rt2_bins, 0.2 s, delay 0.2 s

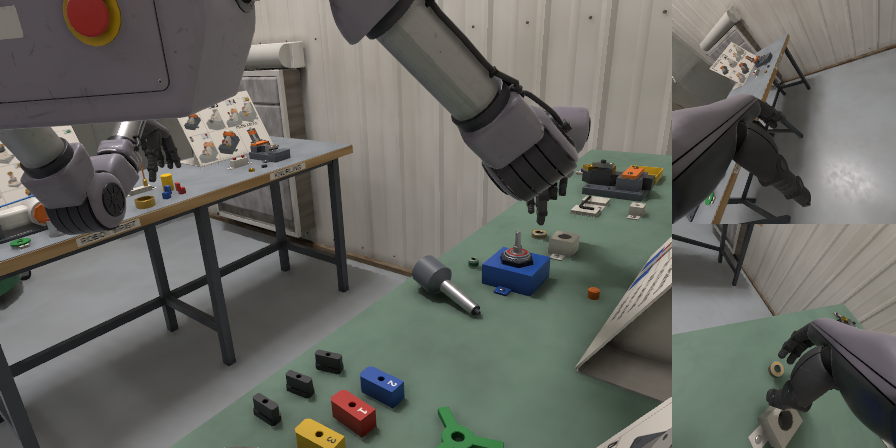R 516 -579 70, -1 1 -100, 100 -10 -1, 49, tips 15 15 124, 23 78 125, 5 79 126, -11 40 66, -27 38 59. L 574 244 192, 0 0 -100, -100 0 0, 96, tips 15 12 123, 26 -105 124, 5 -106 125, -16 -106 122, -40 -102 103. Base. Camera -494 -285 455, 93 12 -36, 10 -99 -8

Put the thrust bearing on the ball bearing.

0 134 125 127 128 126 115 125 128 128 128 128 128 128 128 128 128 128 128 128 128 128 128 128 128 128 128 128 128 0 128 128 128 128 128 128 128 128 128 128 128 128 128 128 128 128 128 128
